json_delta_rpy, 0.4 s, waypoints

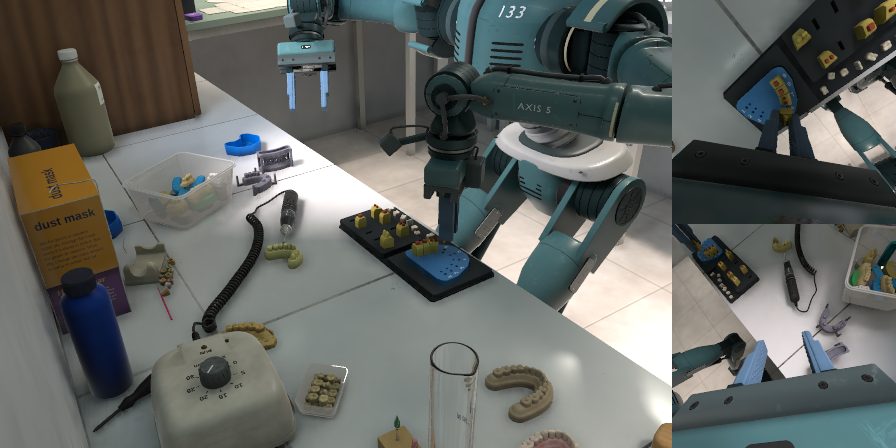R 396 -181 142, 32 54 -77, 86 -51 0, 50. L 392 239 61, 0 0 -100, -80 -61 0, 15. Base. Camera 895 838 515, -41 -77 -49, -87 50 -6

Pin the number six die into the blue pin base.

{"right": {"position": {"x": -0.1, "y": 0.1, "z": -0.1}}, "left": {"position": {"x": -0.1, "y": 0.5, "z": -6.2}, "grip": 0.00}}
